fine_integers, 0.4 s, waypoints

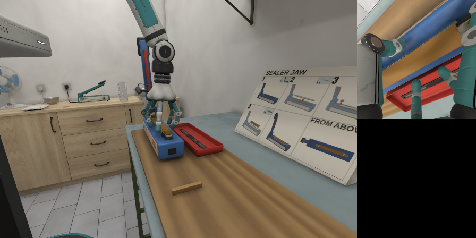R 553 15 86, -10 -1 -100, 99 8 -10, 73, tips 0 -39 146, 108 -35 134, 28 38 145, -28 38 146, -107 -34 135. Camera 473 -615 266, 22 94 -25, 97 -24 -4
55250,1531,8569,-20857,-22595,1103,7331,0,-3940,14643,10758,-3484,13402,2754,3843,14543,-2784,3822,14554,-10665,-3448,13487

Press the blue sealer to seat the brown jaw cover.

55267,1469,8636,-20850,-22589,1109,5073,0,-3805,14643,11119,-3576,13088,2147,2988,14651,-2240,3100,14630,-11222,-3636,13006
